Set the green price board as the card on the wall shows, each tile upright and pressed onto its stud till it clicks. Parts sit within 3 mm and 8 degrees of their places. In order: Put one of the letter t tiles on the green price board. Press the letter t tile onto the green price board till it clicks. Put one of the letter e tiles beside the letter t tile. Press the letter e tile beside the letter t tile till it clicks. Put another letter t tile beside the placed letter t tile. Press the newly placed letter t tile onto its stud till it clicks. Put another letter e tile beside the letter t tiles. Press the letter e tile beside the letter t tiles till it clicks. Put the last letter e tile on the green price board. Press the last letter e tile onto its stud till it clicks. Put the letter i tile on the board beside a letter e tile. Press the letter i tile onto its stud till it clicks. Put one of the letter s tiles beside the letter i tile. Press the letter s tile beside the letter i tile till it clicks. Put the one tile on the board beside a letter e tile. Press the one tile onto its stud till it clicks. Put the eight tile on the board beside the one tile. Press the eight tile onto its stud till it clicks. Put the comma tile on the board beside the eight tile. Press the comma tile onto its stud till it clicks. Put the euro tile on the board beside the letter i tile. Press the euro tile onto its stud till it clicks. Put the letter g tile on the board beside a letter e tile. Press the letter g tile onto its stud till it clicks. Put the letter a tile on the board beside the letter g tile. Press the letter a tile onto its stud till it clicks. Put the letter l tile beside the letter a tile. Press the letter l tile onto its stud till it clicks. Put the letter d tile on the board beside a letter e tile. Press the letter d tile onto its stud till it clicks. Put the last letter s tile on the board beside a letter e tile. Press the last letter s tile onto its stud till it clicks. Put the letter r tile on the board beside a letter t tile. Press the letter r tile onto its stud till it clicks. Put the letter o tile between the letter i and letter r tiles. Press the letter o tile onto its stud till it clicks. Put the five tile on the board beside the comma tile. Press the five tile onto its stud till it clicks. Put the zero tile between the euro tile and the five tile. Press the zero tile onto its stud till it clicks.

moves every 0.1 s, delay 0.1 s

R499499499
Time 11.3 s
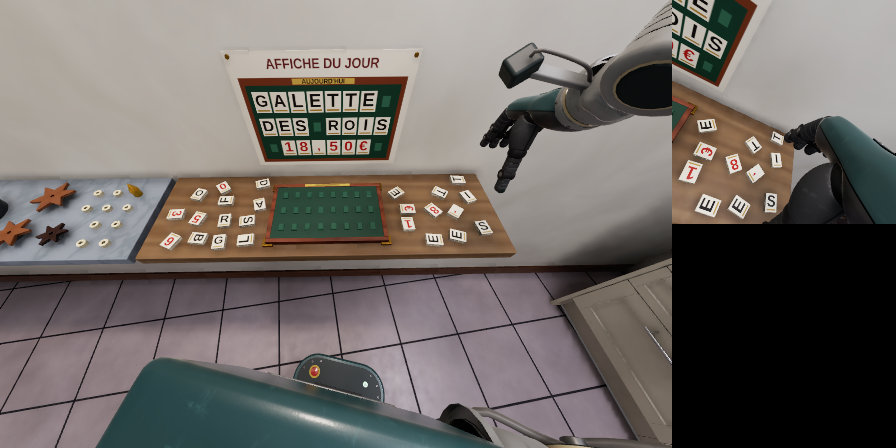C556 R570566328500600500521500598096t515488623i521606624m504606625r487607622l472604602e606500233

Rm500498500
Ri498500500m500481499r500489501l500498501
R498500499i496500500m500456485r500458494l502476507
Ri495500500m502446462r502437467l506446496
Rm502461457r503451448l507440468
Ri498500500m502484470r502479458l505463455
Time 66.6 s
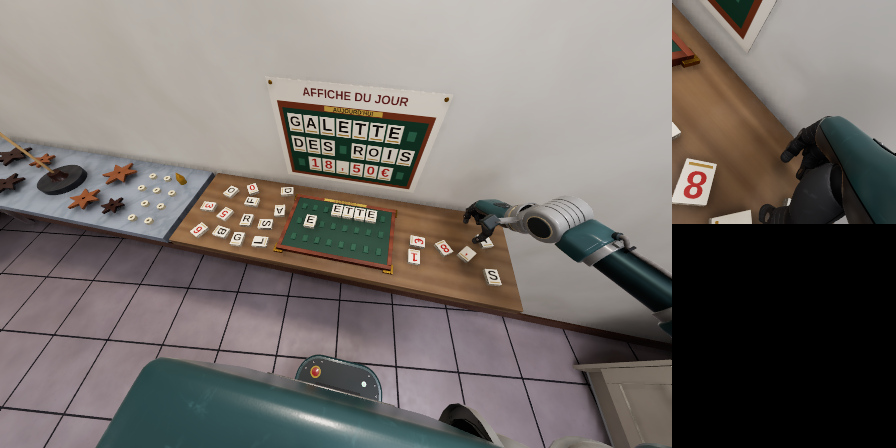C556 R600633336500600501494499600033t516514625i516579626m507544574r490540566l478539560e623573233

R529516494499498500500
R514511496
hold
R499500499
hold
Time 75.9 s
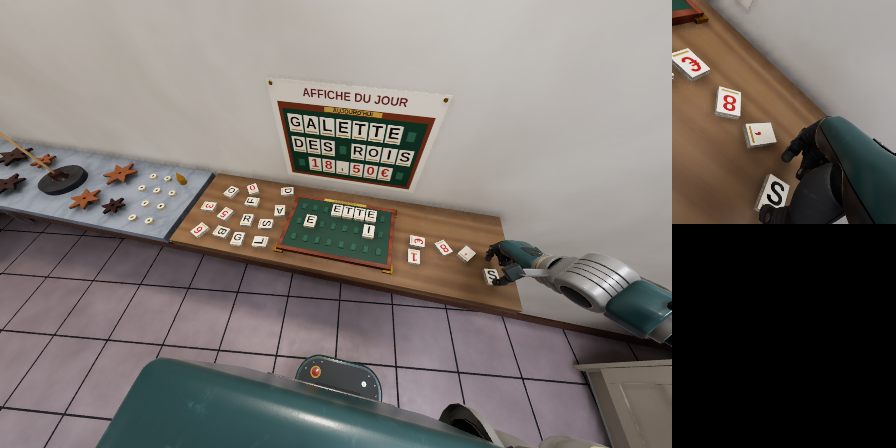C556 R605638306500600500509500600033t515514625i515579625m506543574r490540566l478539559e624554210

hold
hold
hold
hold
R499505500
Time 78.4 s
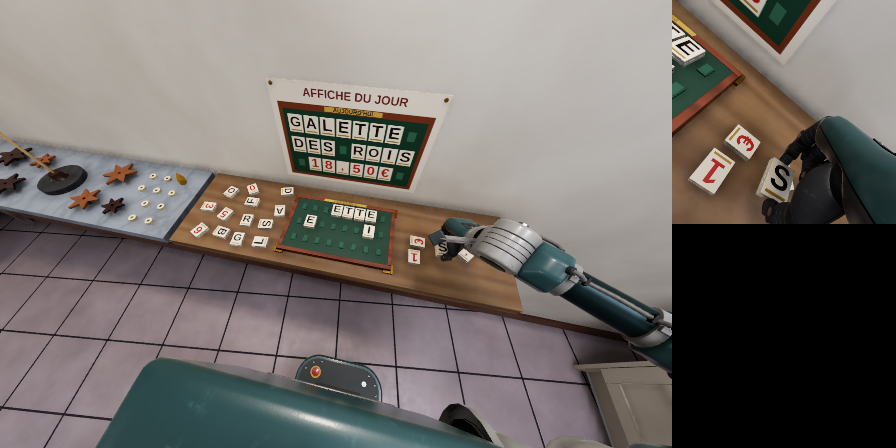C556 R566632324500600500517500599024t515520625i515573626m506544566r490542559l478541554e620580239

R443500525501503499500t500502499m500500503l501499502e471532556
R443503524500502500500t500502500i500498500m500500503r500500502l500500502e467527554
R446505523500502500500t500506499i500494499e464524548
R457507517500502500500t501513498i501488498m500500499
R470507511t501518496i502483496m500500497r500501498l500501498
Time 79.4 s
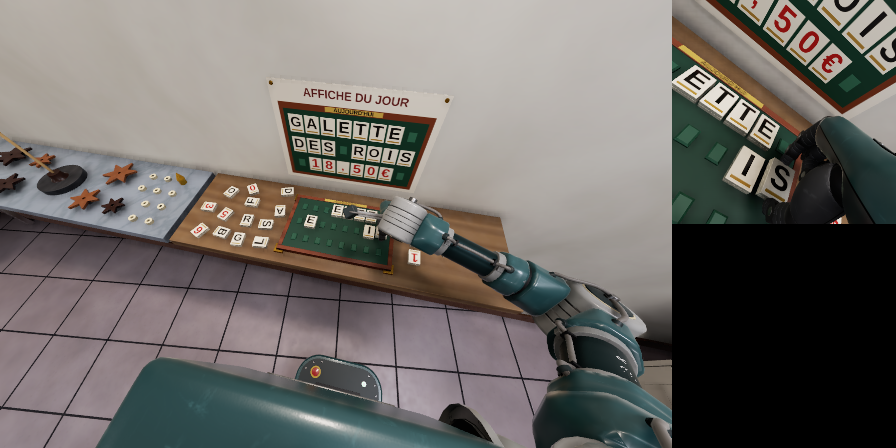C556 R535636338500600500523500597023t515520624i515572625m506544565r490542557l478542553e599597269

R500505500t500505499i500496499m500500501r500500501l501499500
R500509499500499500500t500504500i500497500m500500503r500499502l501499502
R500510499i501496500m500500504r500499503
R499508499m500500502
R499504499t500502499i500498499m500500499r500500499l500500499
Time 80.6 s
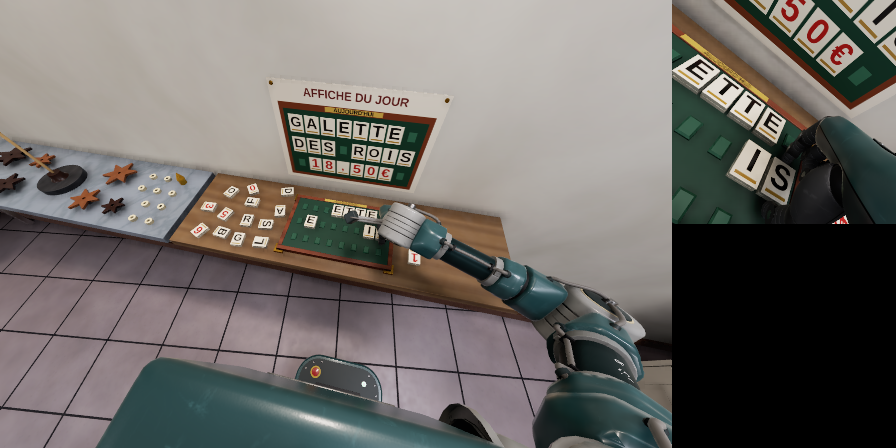C556 R535640338500600500522500598029t515517624i514576626m506544566r491542558l478541553e599599267

R499492500t500497500i500503500
R499485501t500498500m500499503r500500502l500500502
R500486506504500499500i501502500m500499505l500500502
R501492513508500498500m500500505r500500502l500500503
R502496516509500498500m500500504r499500502
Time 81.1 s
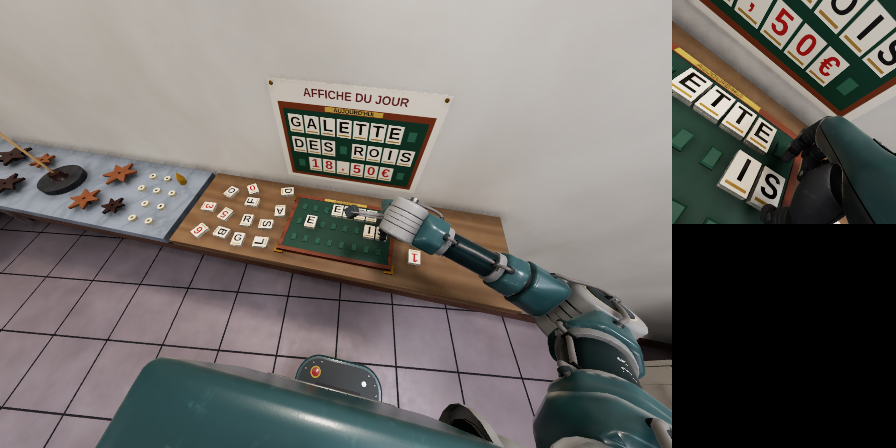C556 R536635342502600506522494597032t514514624i515579626m506543571r491541561l478541556e599598268

R502499515509500498500e501499500
R501506508r500500502l500500501
R500512501m500500501r500500502
R499515498r500500502
R500521498r500500502l501499501
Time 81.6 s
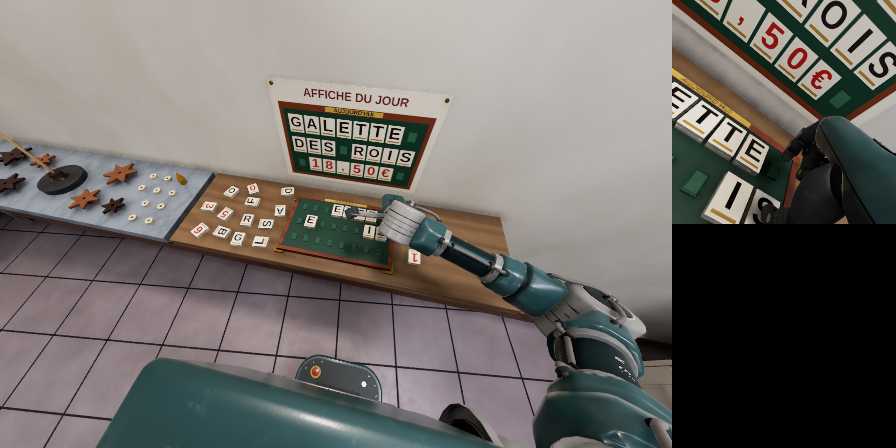C556 R537636347503599514521485597031t514515624i515580626m506543574r490541564l478541558e599598269

R501521498t502499501
Rr500499501
R501520500t503496502l500499501
hold
R501517500t503495502
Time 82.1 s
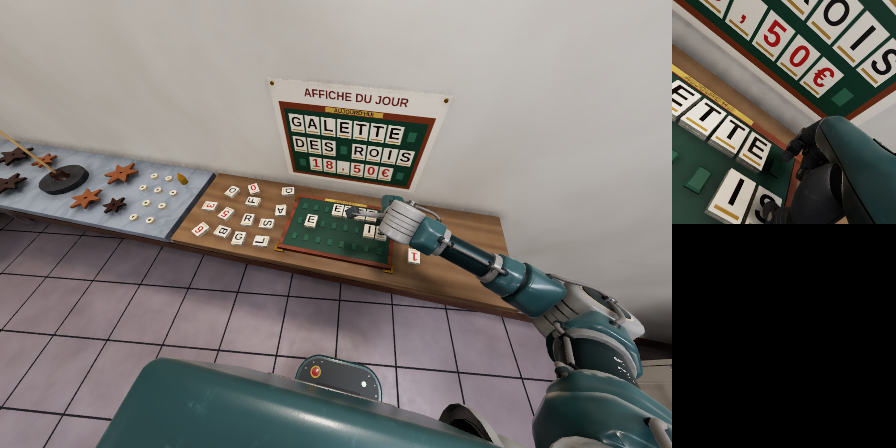C555 R537636347502599513521487597029t514517623i515580626m506543574r490540566l479539559e599598270

R501504501t503494502
R501490501502502498500t502499502i500497500
R502487497502507499500t500503500i500495500e500497503
R505489491501514500500t501524495i502479496m500500498r500500498l501501498
R508494485499523500500t503541486i505462487m500500497r500500497
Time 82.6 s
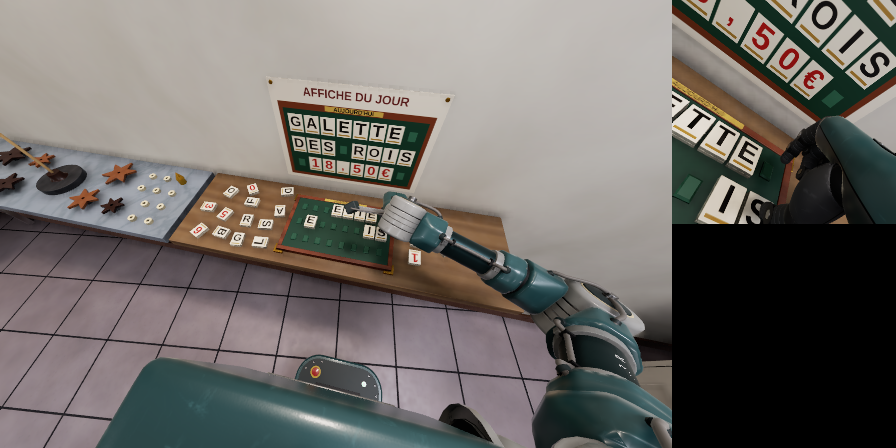C556 R539632344504599512532487594019t516523624i516571625m506543574r490540565l479539559e598598269

R512497482498531500500t499496500i499504500m500500501r500500501l500500501
R513498481498535501500r500500502
R512499481498534502500i498520505e489502510
R510499485498527501500e505467524
R509499489498520501500e514448528
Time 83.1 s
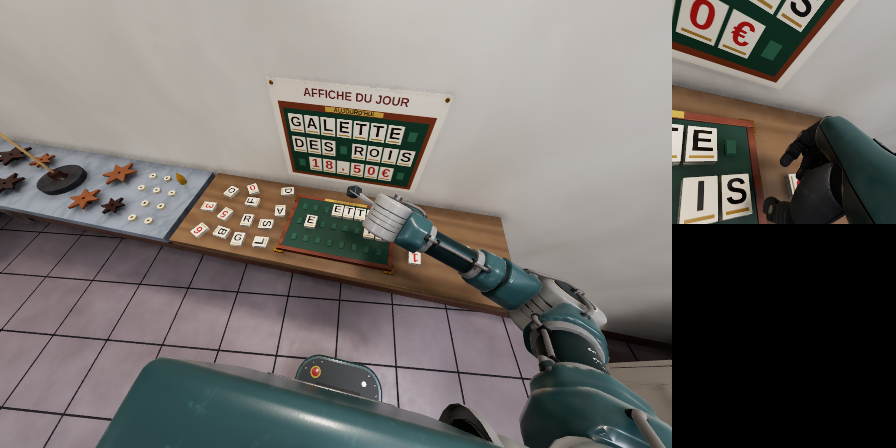C556 R545632335506600506578491563024t515520624i515574625m506543575r490540566l478539560e594597276

R510500491498518501500e511451523
R508500490498517501500e505460518
R509500488498521501500e502462516
R512501484498529502500e501464514
R515504481499534503500e502473508
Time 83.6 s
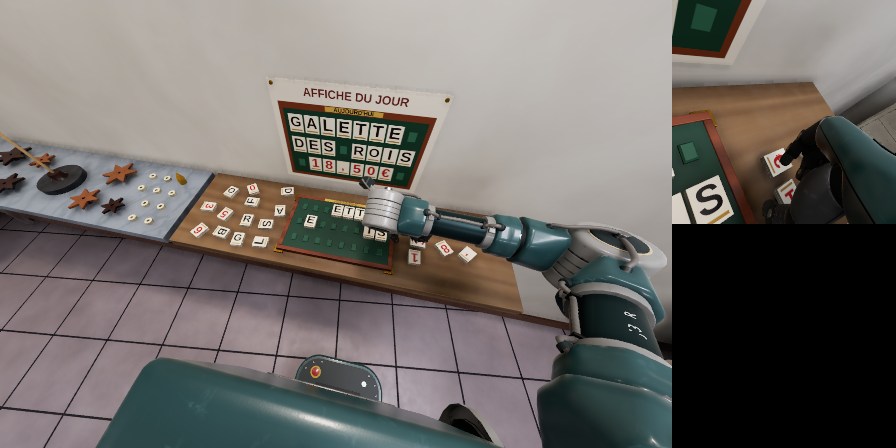C556 R551632329505600502596495527025t515519624i515575625m506543575r490540566l478539560e597574286

R515509480499535503500e504483502
R513513483499530503500e503489500
R509514488500522502500e503494499
R505511492500513501500e503498498
Re501500499
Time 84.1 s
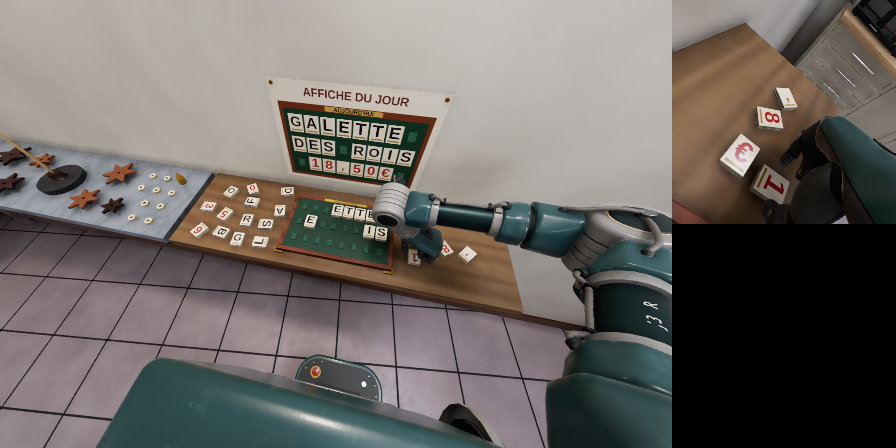C556 R557638321500600500598500480025t515519624i515575625m506543575r490540566l478539560e598569286

R499500499500501500500
hold
hold
R498503499
R498508498e498499502
R498510498500501500500e497495504
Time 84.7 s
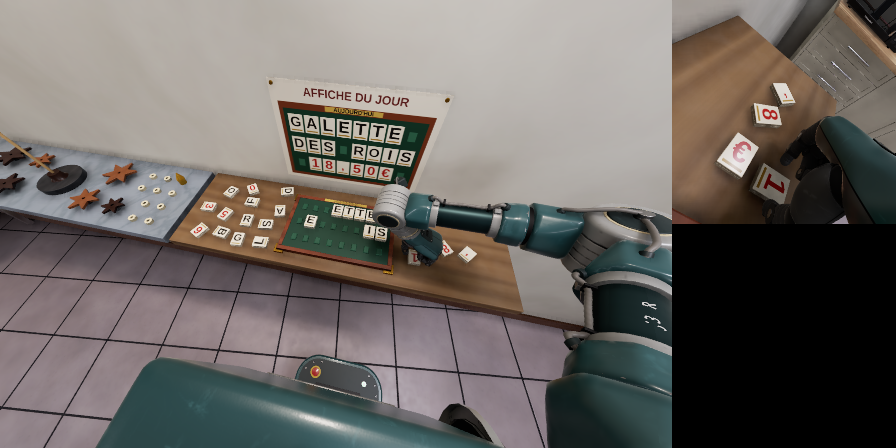C556 R557641321500600500598500479025t515519624i515575625m506543575r490540566l478539560e598569286

R499509499i500499500e496497504
R499506499500500500500t500505500i500495500e498499502
Ri500495500
Ri500495500
Rt500503500
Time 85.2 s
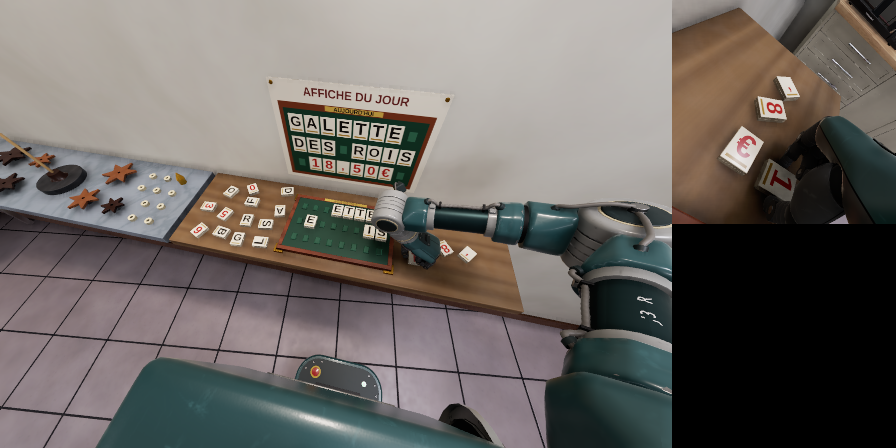C556 R557643320500600500598500478018t515523624i515570626m506543575r490540566l478539560e597568287

Rt501505500i501493499m500500499r500500499l501500499
Rt502520495i503479494m500500497r500500497l501500498
Rt503532489i505468487l501500497
Rt503528490i504473489m500500497r500500497
R499494500t502523493i503477492m500500497r500500497l501500497
R499485500t502518495i502482495m500500497r500500497e501489501
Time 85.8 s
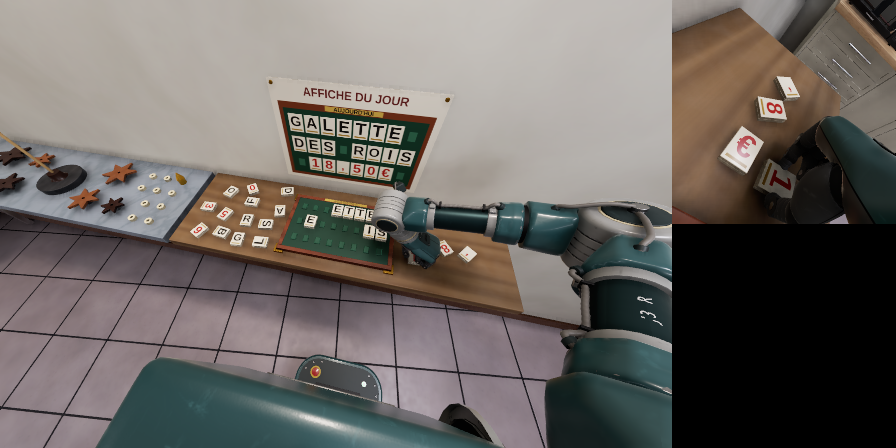C556 R557643321500600500598500478014t515526624i516566625m507543571r490540563l479539557e597568287

R495480500500496500500t501513497i501487497m500500497r500500497l500500498e498479505
R489481500500489500500t501510498i501490498m500500497r500500497l500500498e497478506
R481483502500480500500t500507499i501492498m500500497l500500498e492484508
R475486504500472500500t500505499i501494498m500500497r500501498l500501498e490485509
R471490505500467500500t500504499i501495499m500501499r500502500l500501500
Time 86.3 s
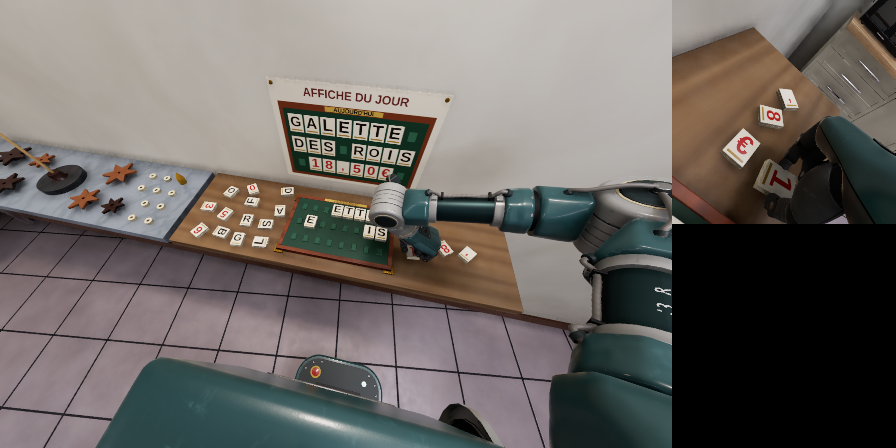C556 R551634322500600500600500500016t515525624i515567625m507543566r490540559l479539553e594558291

R469495505500466500500i501497499m500501501
R469498504500466500500t500503500m500500503r499501502l500500502
R469499505500465500500t500505499i500495499
R469499505500465500500t501509498i501491498m500500501e493491505
R469499504500465500500t501512497i501489498m500501498r500501498l500501499e497495503
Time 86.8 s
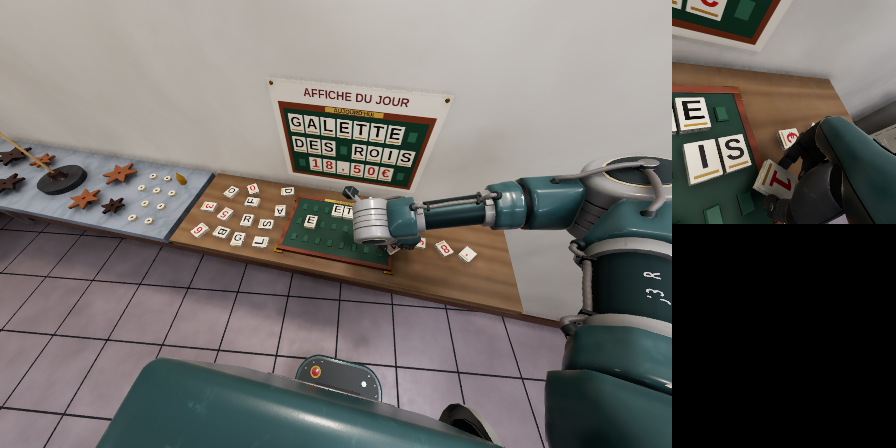C556 R535632325500600500579500561016t515524624i515568625m507544568r490542560l478540554e589554295

R469499504500465500500m500500497l501501498e498497501
R469500504500466501500t501510498m500500497r500501497e500495500
R469500505500466501500t501508499i502491498m500501498l500501498e501491500
R469499505500465501500t500506499i501493498l500500499e499490500
R469500504500465500500t500504499i501495499m500500501r500500501e500492500
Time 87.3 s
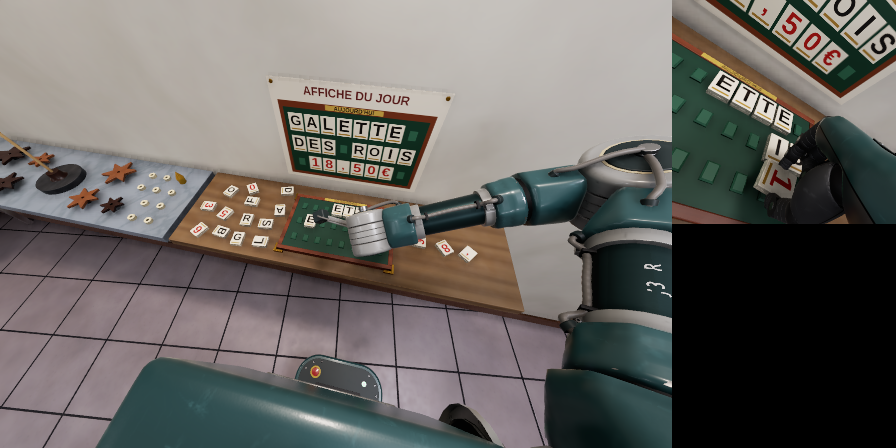C556 R519632328500600500525500597016t515525624i515567626m507545564r490543557l478542552e587550296

R470500504500466500500t500504499i500496499m500499503r500499502l501499502e500493500
R470500505500466501500t500503499i500497499m500499504r500499503l501499503e497490501
R469500506500465501500r500499503
R469500505500465501500t500506499i501494499
R470500505500466501500t501511498i502490498r500500499
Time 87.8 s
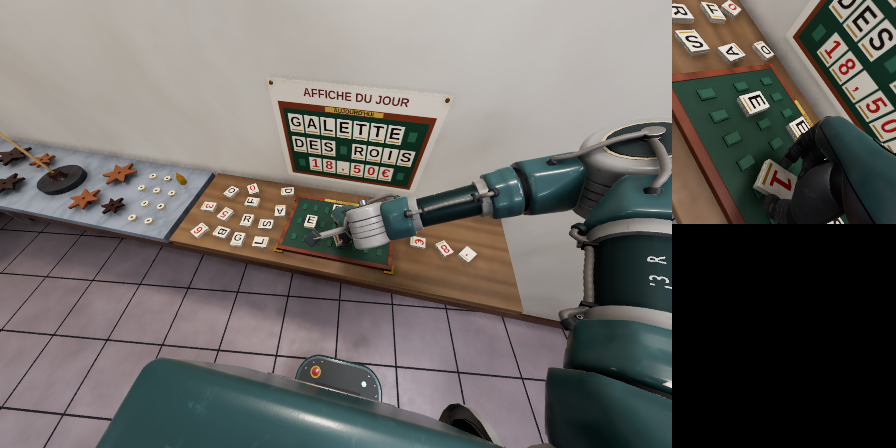C556 R502632331501600500460500592017t515524624i515568625m507544567r490541560l479540555e584545298

R470501505499466501500t501517496i502484496m500501498l500501499e476478509
R469502505499465501500i502483496m500500497r500501497l500501498e460465512
R470503505499467501500t501515496i502485496m500500497e442456512
R472504505500470501500t501512497i502488497m500501498r500501498l500501498e422451508
R475504506501473501500t501508498i501492498m500501498r500501498e420463503
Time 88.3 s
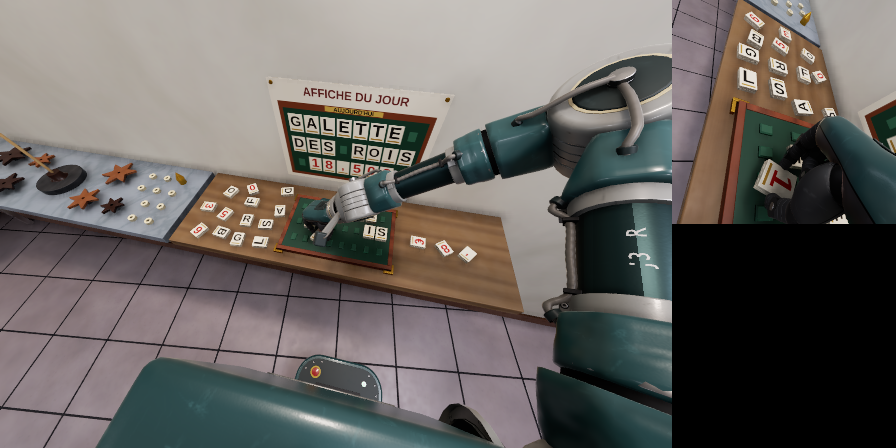C556 R486633334500600499413501550015t515525624i515567625m507544565r490542558l478541553e558525303

R481505503500478500500t501505499i501494499m500500499l500500499e448488502
R487506500499485500500t501504499i501496499m500500501r500500501l501499501e477506504
R495505499499492500500m500499503r500499502l501499502
Rt500503499i500497499m500499504r500499503l501499503
Rt500506499i500495499r500499503
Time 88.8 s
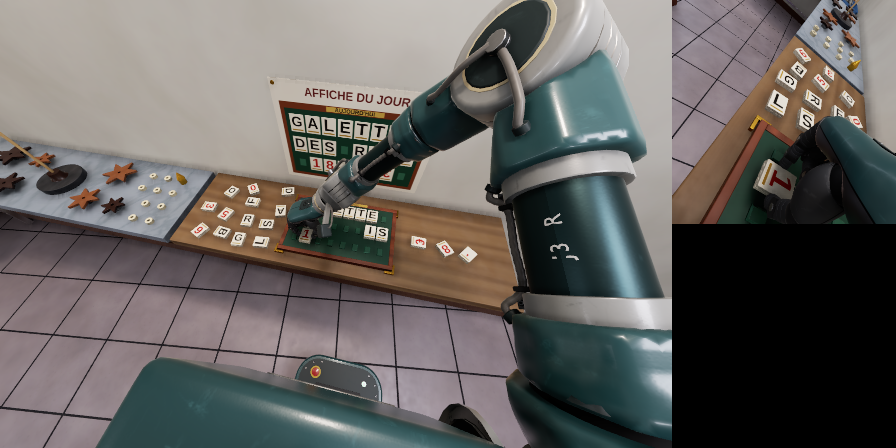C556 R480636336501600499402501522017t515524624i515568625m507544565r490542558l479541553e543523304

Rt500510498i501490498r500500501
Rt501515497i502485496m500501499r500500498l500500499
Rt501514497i502486496m500500497l500500498
R498502500t501512498i502488497r499501497
R497505500t501509498i502490498m500501498l500501498
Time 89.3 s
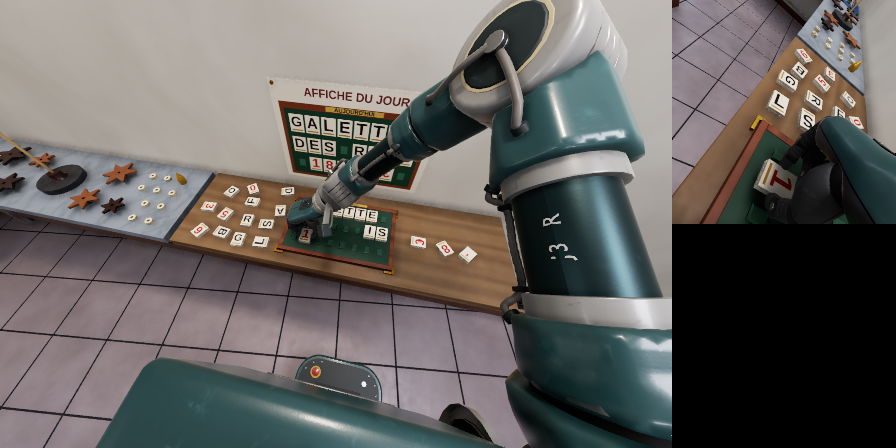C556 R480636336500600499402501522015t515525624i515567625m507544565r490542558l479540553e543523304

R498507500t500508498i501492498m500501498
R499508500t500506499i500494499m500501499
R499506499t500503500i500497500
R499502499501500500500t501500500i501500500m500499501l500499501e506506502
Rt500499500i500501500e506504501
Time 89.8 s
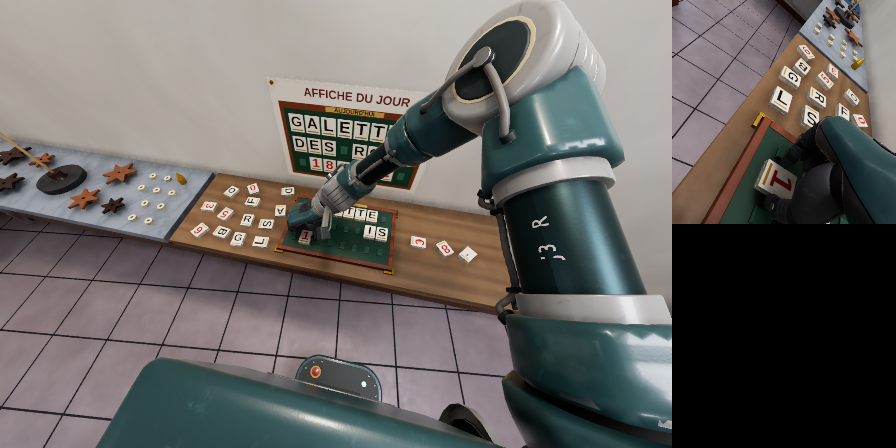C556 R479639336500600500402500522018t515524624i515567626m507545563r490543557l478541552e544527306

Rt500499500i500502500
Rt500498500i500502500
Ri500502500
Rt500498500i500502500
Rt500498500
Ri500503500
Ri500502500
R500494499t500494500i500506500m500500503r500499502l501500502
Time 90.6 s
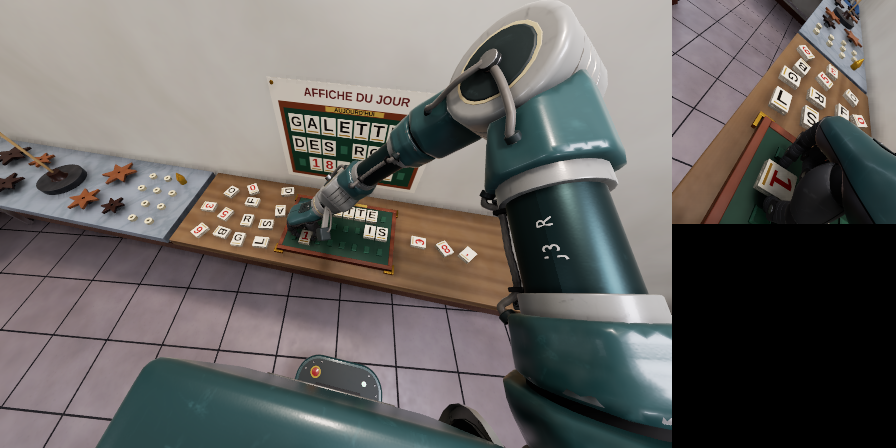C556 R479639336500600500402500522020t515522624i515570625m507544564r489543557l478540552e545527306

R499486499i500507500m500500506r501498504l501498503
R495486500501500503500t500497500i500504500m499500506r501497504l501498503e509498499
R489492501501500507500t500501500i499500500m499500506r500497504l501498503e521513503
R487497502501500509500i500498500l501500502e525523505
R486499503502500510500m500500503r500500502l501500502
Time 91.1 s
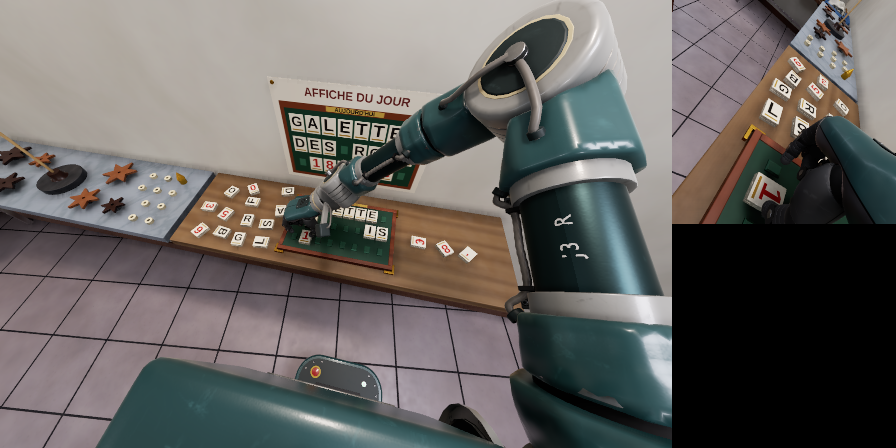C556 R475634337492600501403492522026t515518624i515575625m506543573r490539563l479538557e551529306

R490504501502500507500t500501500r500500502
R495510499r500501502l500500501
R498514498l500500501
R499520497500500500500r500501501l500501501
R499522497r500501501
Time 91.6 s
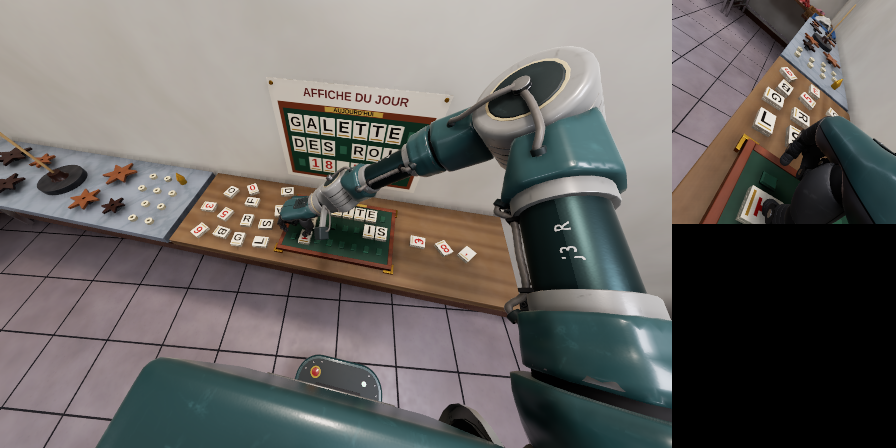C556 R472636339486599504404486522025t515520623i515574625m506543574r490540565l479538559e554536308

Rl500501501
Rt501498502
hold
R497519498t501497503
R497508498t500497503
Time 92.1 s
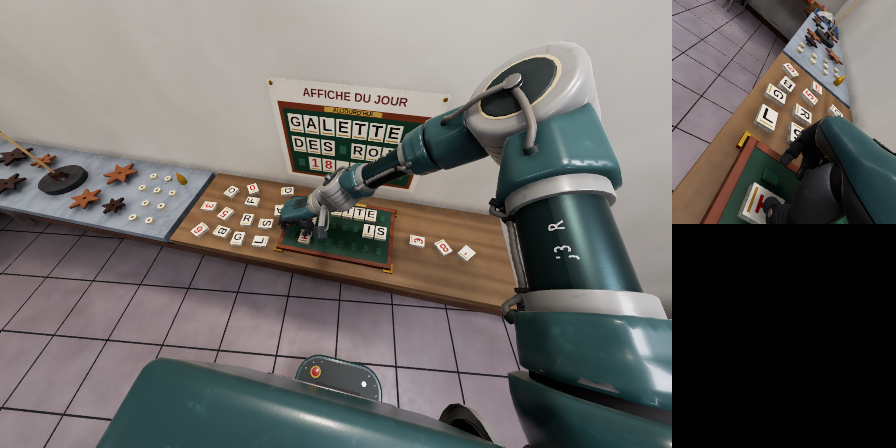C555 R472636339488599503403488523023t515521623i515574625m506543574r490540566l479539560e552534309

R497493499t500494503i500502500
R505487499500502503500t501490502i500505500
R519488497501505502500t501494500
R538493493501509500500t500499499
R553496493500513499500
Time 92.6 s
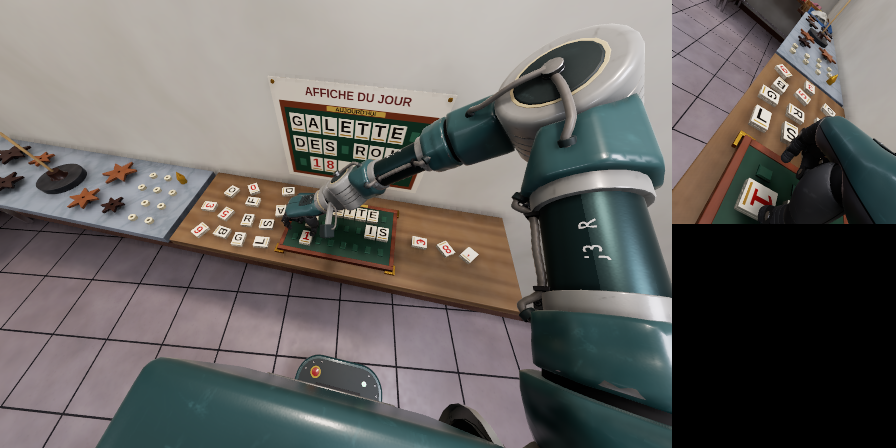C556 R481632337488599504405487529034t516513625i515579625m506544574r490540566l479539560e563530304

R560498494499516499500
R561499494499516498500
R561500494499515497500
R560500494498515497500
R556500494498515497500
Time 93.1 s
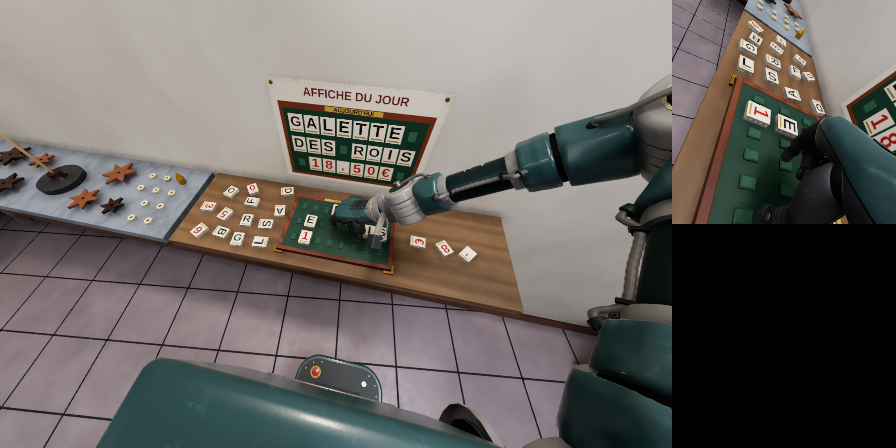C556 R515631334492600505418491556033t515514625i515579625m506544574r490540566l479539560e589528290

R551500495499514498500
R549500496499513498500e533502470
R553500495498513498500e539509462
R558500494498515497500e541514455
R560501493498515498500e536515453
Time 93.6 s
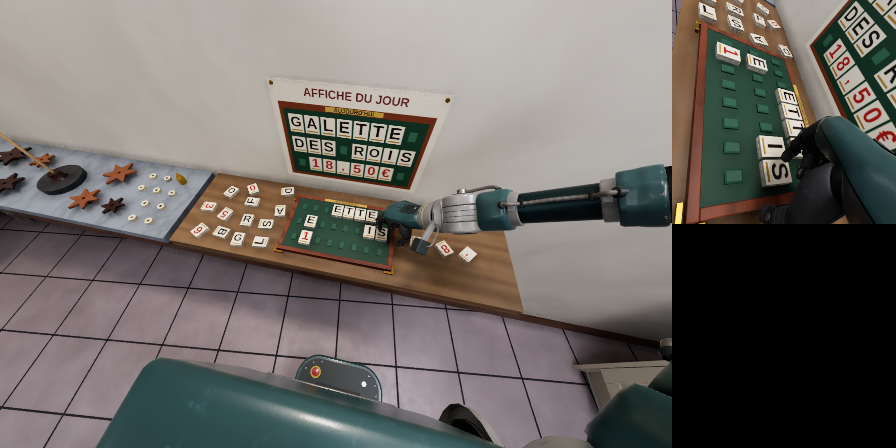C556 R545632331497600504436495576033t515514625i515579625m506544574r490540566l479539560e609531270

R560502494498515498500e530515453
R560505495498515498500e525519455
R556509495498514498500e521524458
R544516496498512498500e514526471
R529518497499508498500e508522483
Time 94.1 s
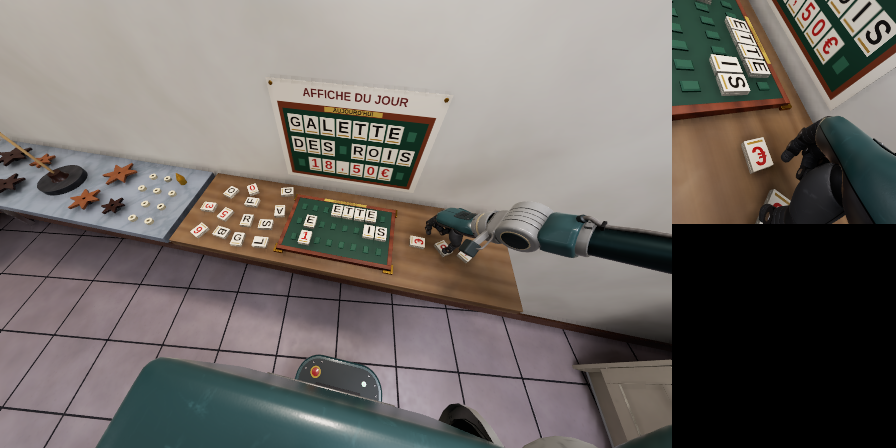C556 R575636328499600500458499591033t515514625i515579625m506544574r490540566l479539560e621543248

R514511499500504499500e504514491
R503503499
hold
hold
hold
hold
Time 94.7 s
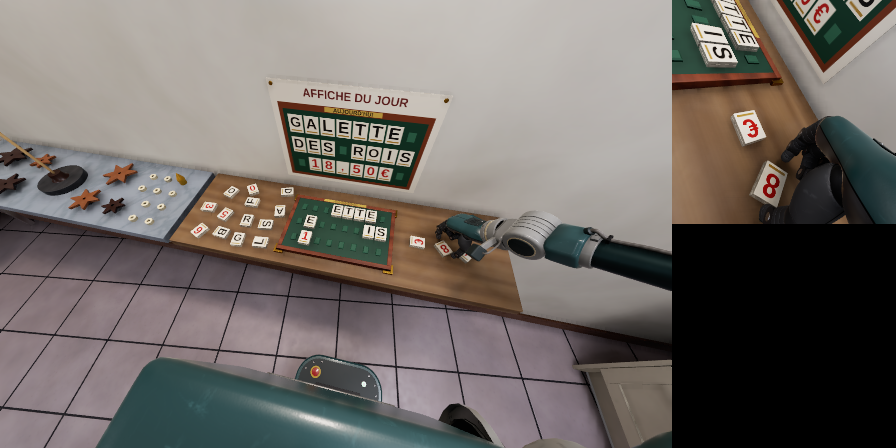C556 R580639328500600500461500592033t515514625i515579625m506544574r490540566l479539560e623547245

R498505500
R497509500e499507505
R497510500e500510502
R498508499t500504500i500497500e500510501
R499504499t500506500i500495500
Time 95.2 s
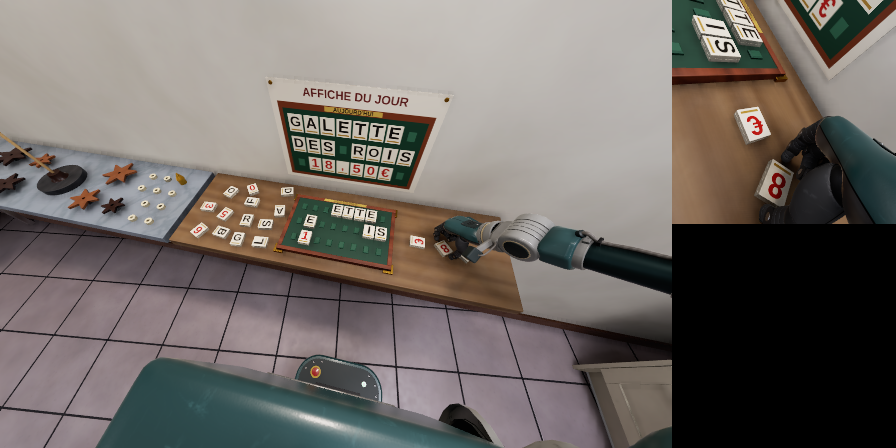C556 R579643328500600500461500592032t515515625i515579625m506544574r490540566l479539560e623549246

Ri500495500
Rt500502499i500499500
Rt501518496i502483497m500500499r500500499l500500499
Rt502529492i503472492m500500497r500500497l501500497
R498499499t502530491i503470490
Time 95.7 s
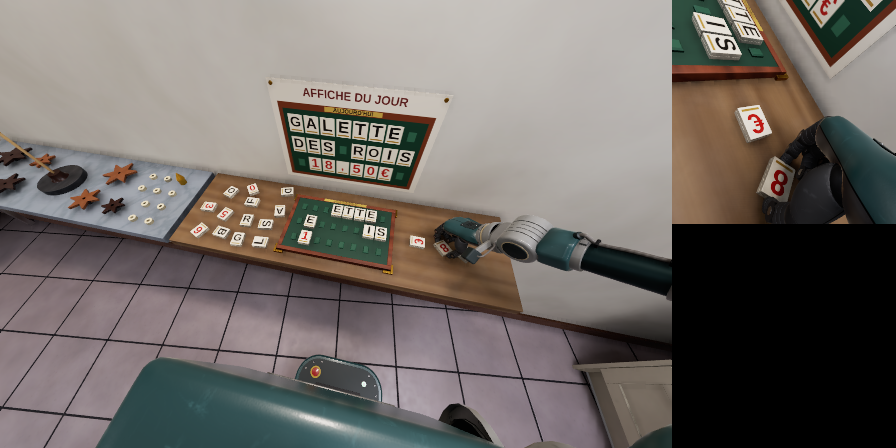C556 R579643328500600500461500592022t515522624i515573625m506544573r490540565l479539558e623550246

R498491498t502526493i503473492m500500497r500500497l501500497e501500495
R497482499500499500500t501521495i503479495m500500497r500500497e502501491
R490478500500494500500t501515497i503485497m500500497r500500497l500500498e502502492
R482479500500487500500t500511498i502489498m500500497r500500497l500500498e500505499
R470484501499477500500t500508499i502492499m500500497l500501498e498506509
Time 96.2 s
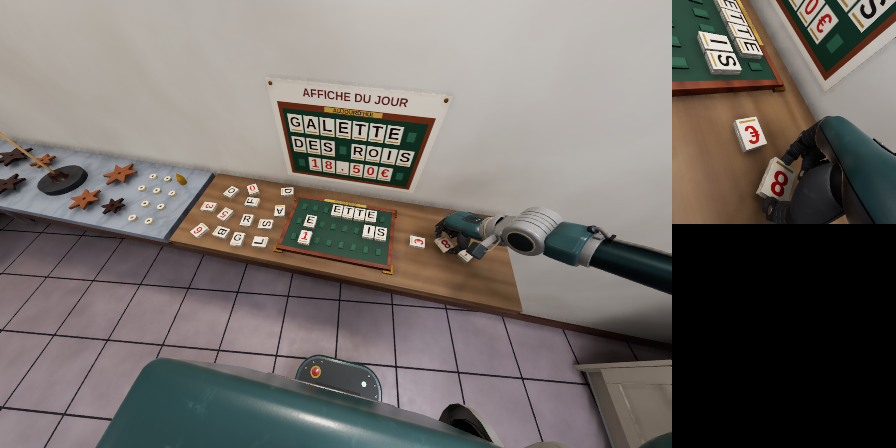C556 R576635328500600500453500588022t515521624i515573625m506544568r490540560l479539555e623551243

R460488502500470500500t500506499i501494499m500500497r500501498l500501498e495503521
R456493502500467500500t500505499i500496499m500501498e491503530
R456497501500466500500t500504499i500497499m500501500r499502500e490505532
R456499501500466500500i500497500m500500502r499501501l500500501e487509535
R456499502500466501500t501508499i501492499e484510536
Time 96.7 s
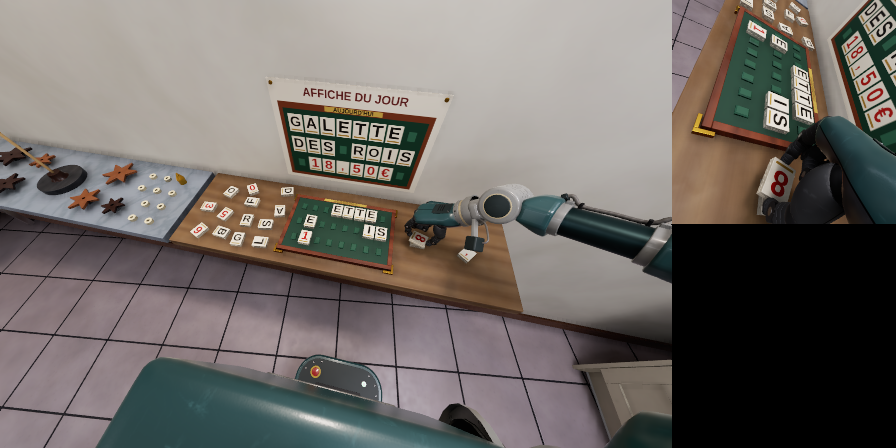C556 R554632330501600500411501546024t515520624i515574625m506544566r490542559l479540553e618553259

R456500501500466501500t501513498i502487498e479511540
R456500501500466500500t501516497i502484497m500500498r500501499l500501499
R457499502500467500500t501514497i502486497r500501498l500501498
R457499502500467501500t501511498i501489498m500500497r500501497
R457500501500466501500t501508499i501492499m500501498e463508540
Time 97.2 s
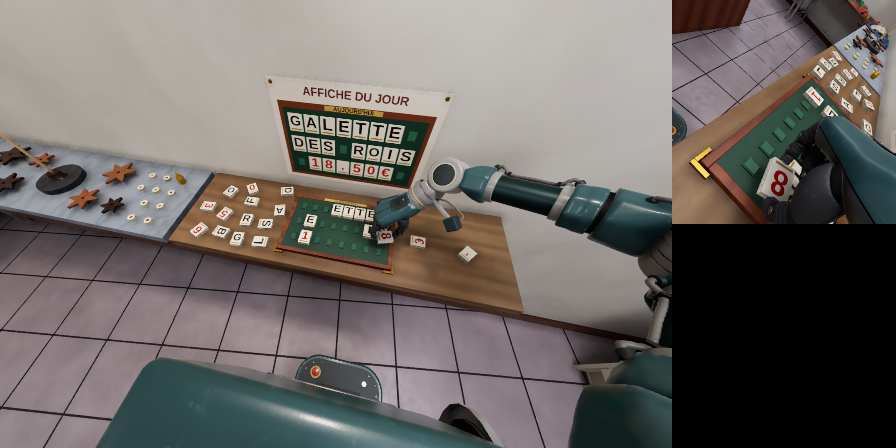C556 R533631331500600500401500490022t515521624i515573625m506544565r490543558l478541552e608557277

R456500501500466500500t500507499i500493499
R456499502501467500500t500506499i500494499m500500501r500500501
R456500502501467500500t500504499i500496499m500499502r500499502l501499501
R457501502500467500500m500499503r500499503l501499502e445505531
R457501502500467500500t500503500i501497500m500500503r500499503l501499503e440503528
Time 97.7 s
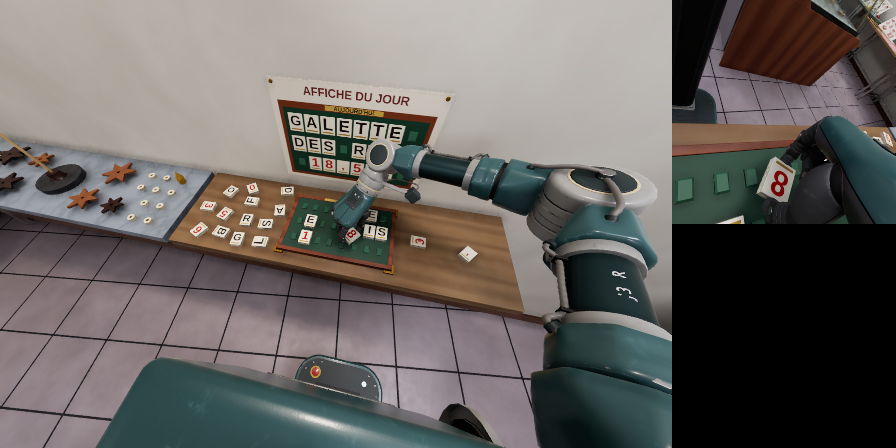C556 R507631332500600500431500428024t515520624i515574625m506544565r490542558l478541553e579562301

R457503501500467499500t500508499i501493499e436505523
R459505501500468499500t501513498i502488498r500500499l501500500
R467506501500474500500t501514497i501486497m500500498r500501498l500501498
R477506501501482500500t501511498i501488498m500500497r500501497e463514503
R489504499501491500500t501509498i501490498l500501498
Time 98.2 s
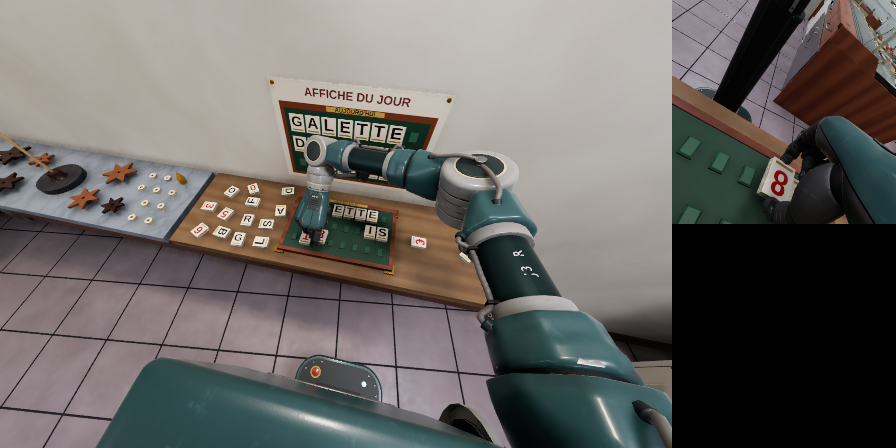C556 R489635334500600500476500403023t515521624i515573625m506544566r490542558l478541553e551567308

R497502499t501508499i501492499m500501498r500501498
Rt501507499i501493499
hold
Rt500507499m500499500
Rt500506499i501494499m500499501r500499501l500500501
R500502499
R500507500m500500501
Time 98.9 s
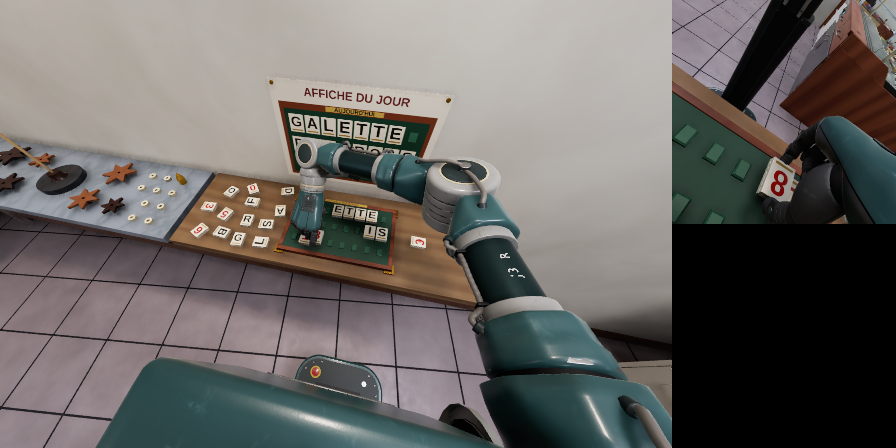C556 R488635334500600500478500403023t515521624i515574625m506544564r490542557l478541552e549568308

R500510500t500507499i500493499e497513498
R500510499t500509499i500492499e498515497
R500507499t500504499i500496499e498510498
Rt500499500i501500500
Ri501501500
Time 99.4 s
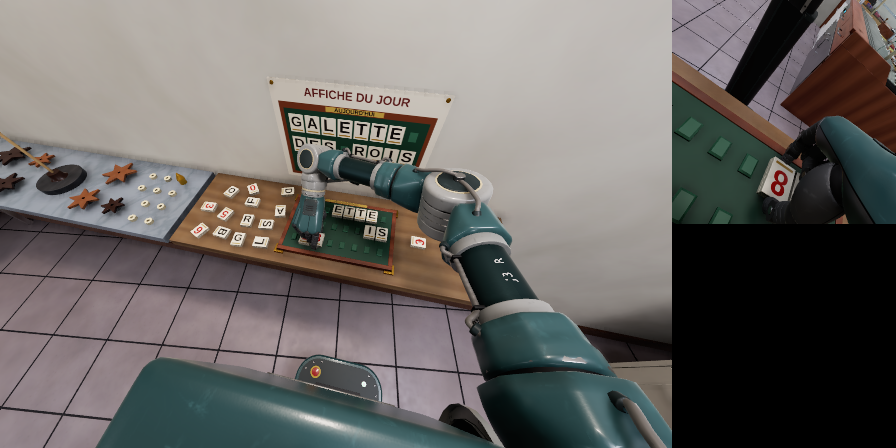C556 R488640334500600500477500403024t515521624i515574625m506544565r490542558l478541552e548573307

Rt500498500i500501500
Rt500498500i500502500
Rt500498500
R499495498t500496500i500504500
R499487498t500496500i500502500m500499504r500500502l501498502e503501499
R499485495498500501500m500500506r500500504l501498503e503504499
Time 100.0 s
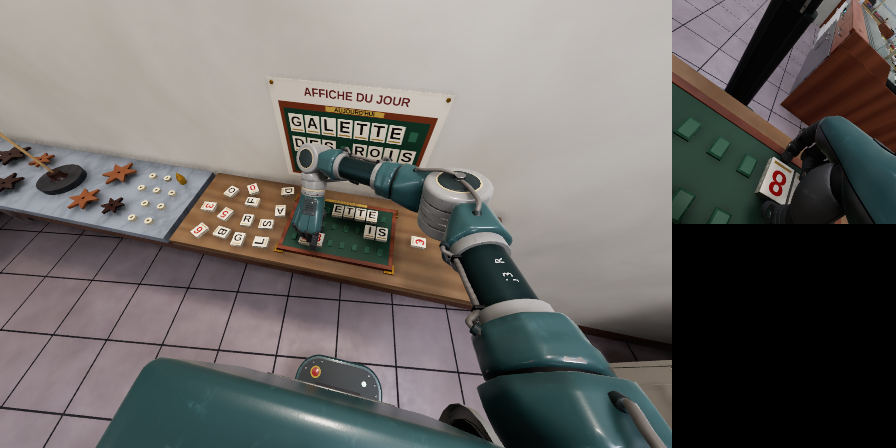C556 R488637334500600500477500403031t515516624i515579625m506544566r490542558l478541553e549573307

R497490488494500501500m500500506r500499504l500499502e500507498
R496494484491500501500i500501500m500500505r500500503l500500502e498508498
R495498482490500502500r500500502e498508498
R496503485492500502500m500500502r500500502l500500502
R498509492r500500502
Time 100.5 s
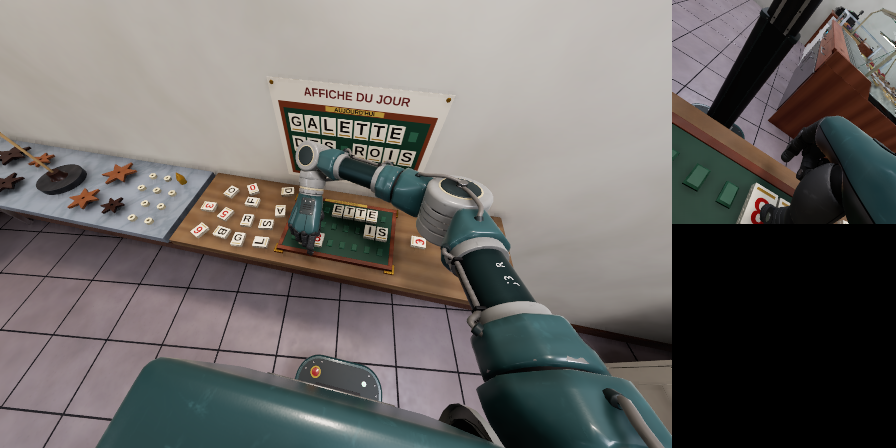C556 R486635326497599486478486404032t515514624i515579625m506544574r490542563l478540556e549577306

R500514496l500500502
R500518497r500499501
R501521497r500499501l501500502
hold
Rr500499501
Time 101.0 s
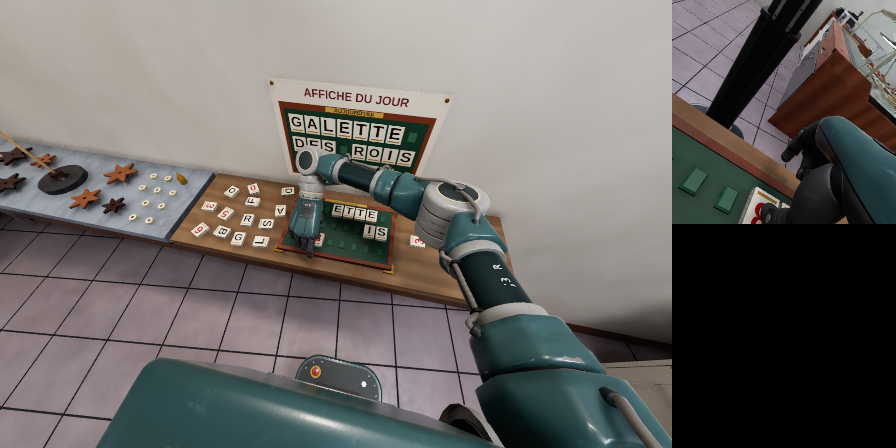C556 R486636327497599489478489403031t515515623i515579625m506544574r490541565l479540559e549578307

R500519497
Rt500498502
R500510497
R500494497t499496503
R506487498496501501500
R518487498498503501500t500499500e521494499
